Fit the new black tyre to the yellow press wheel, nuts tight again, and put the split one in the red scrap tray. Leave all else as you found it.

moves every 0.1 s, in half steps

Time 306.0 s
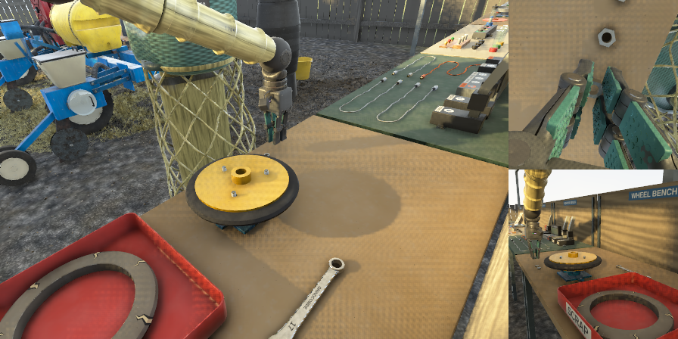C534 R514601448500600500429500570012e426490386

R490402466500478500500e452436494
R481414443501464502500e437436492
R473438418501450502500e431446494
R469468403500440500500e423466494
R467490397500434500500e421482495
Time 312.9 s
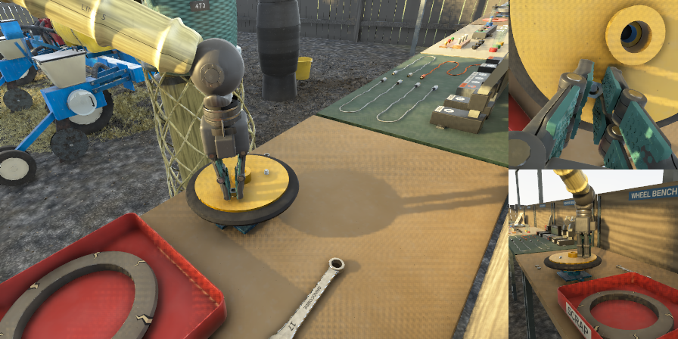C534 R488589369500600500600500498012e382475384

R502502501500604500500
R501502502500602500500e506494500
R501500502500602500500e504496501
R501500502500602500500e506496500
R501500502500572500500
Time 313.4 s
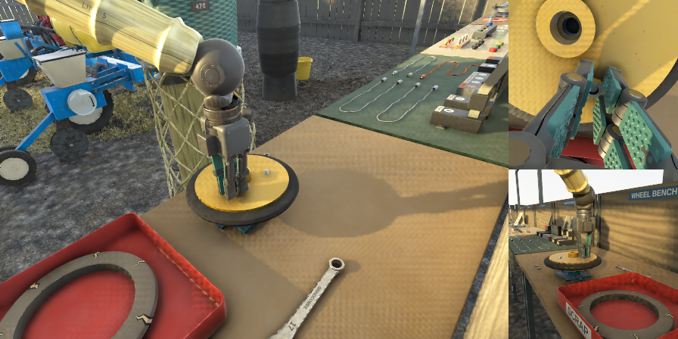C534 R488589369500600500556500417012e383474385

R502500501500532500500
hold
hold
R502500501500498500512
hold
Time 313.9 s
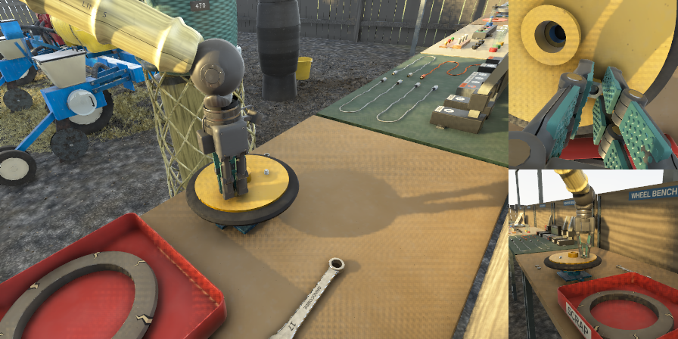C534 R488589369500600500543500410013e383473385

hold
hold
hold
R500500500500470500500e496508499
R500500500500428500500
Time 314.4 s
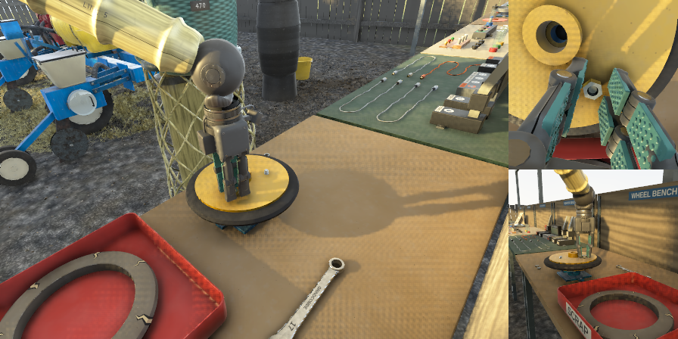C534 R488589369500600500551500414024e383474385

R498500501501404502500e494508500
R500500500500398500500
R500500500500398500500e494508500
R500498500500398500500
R501500502500398500500e496510499
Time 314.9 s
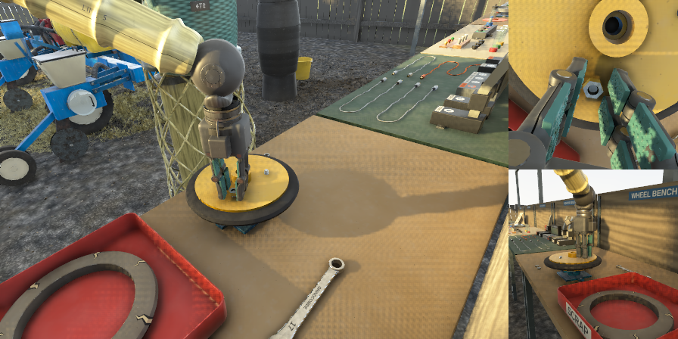C534 R488590369500600500599500490025e382475384

R502498501500398500500
R500500500500396500500e496508499
R500500500500396500500
R500500500500398500500e500504500
R501500502500398500500e498506501
